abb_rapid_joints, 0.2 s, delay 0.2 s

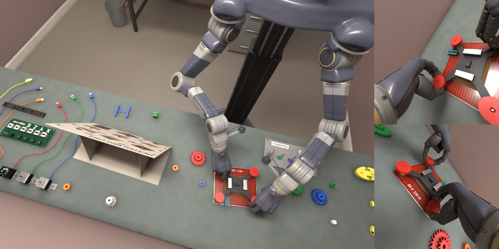R joints 39 36 -76 95 30 -65 10, 495 -51 46, 0 0 -100, 83 56 0, 34, tips 14 21 124, 25 70 125, 6 71 125, -10 40 60, -21 40 55. L joints 34 43 -63 78 36 -62 2, 584 121 46, 0 1 -100, -89 45 1, 34, tips 16 -22 124, 24 -70 125, 6 -71 125, -10 -40 60, -21 -40 54. Torso joints 621. Base. Camera 789 -143 921, -45 -12 -88, -32 95 3
T_ROB_R: MoveAbsJ [38.8,36.2,-76.4,94.9,30.0,-65.4,9.5], vmax, fine, tool0;
T_ROB_R: g_MoveTo 33.8;
T_ROB_R: Set_thumb [13.7,21.4,124.2];
T_ROB_R: Set_index [24.6,69.6,125.4];
T_ROB_R: Set_middle [5.7,70.9,125.4];
T_ROB_R: Set_ring [-9.8,39.9,60.4];
T_ROB_R: Set_little [-21.2,39.8,54.6];
T_ROB_L: MoveAbsJ [33.7,42.8,-63.5,78.1,36.5,-61.6,1.8], vmax, fine, tool0;
T_ROB_L: g_MoveTo 34.0;
T_ROB_L: Set_thumb [15.6,-21.6,124.1];
T_ROB_L: Set_index [24.3,-70.4,125.4];
T_ROB_L: Set_middle [6.1,-70.7,124.9];
T_ROB_L: Set_ring [-9.7,-40.3,60.4];
T_ROB_L: Set_little [-20.8,-39.9,54.4];
Set_torso [621.2];
Set_base [0.0,0.0,0.0];

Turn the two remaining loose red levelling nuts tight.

T_ROB_R: MoveAbsJ [29.3,30.4,-71.5,96.9,5.5,-76.9,40.7], vmax, fine, tool0;
T_ROB_R: g_MoveTo 19.2;
T_ROB_R: Set_thumb [17.8,53.2,114.2];
T_ROB_R: Set_index [22.3,54.1,121.3];
T_ROB_R: Set_middle [5.4,54.1,119.5];
T_ROB_R: Set_ring [-9.8,40.4,57.8];
T_ROB_R: Set_little [-21.3,40.7,52.3];
T_ROB_L: MoveAbsJ [33.0,49.3,-62.4,67.1,63.6,-63.2,-36.9], vmax, fine, tool0;
T_ROB_L: g_MoveTo 19.0;
T_ROB_L: Set_thumb [18.0,-51.6,114.4];
T_ROB_L: Set_index [22.0,-54.4,120.6];
T_ROB_L: Set_middle [5.9,-55.7,119.4];
T_ROB_L: Set_ring [-10.1,-41.6,56.9];
T_ROB_L: Set_little [-20.9,-40.3,52.3];
Set_base [0.0,-0.1,0.0];
